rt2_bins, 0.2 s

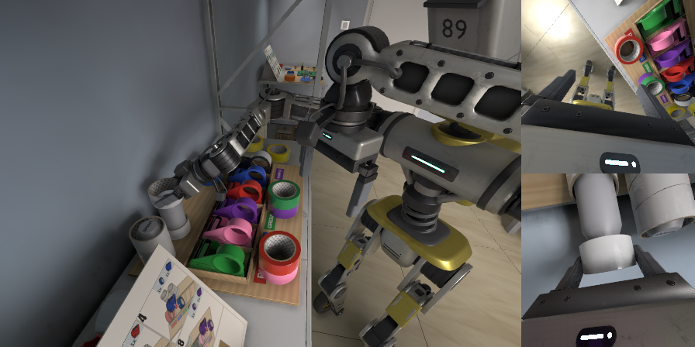R 638 -368 174, 70 -44 -56, 52 85 0, 85. L 402 -22 343, 0 0 -100, 0 -100 0, 110. Base. Camera 662 192 605, -41 -70 -59, -87 50 1

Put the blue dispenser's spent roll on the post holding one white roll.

0 129 128 114 128 127 128 93 128 128 128 128 128 128 0 128 128 128
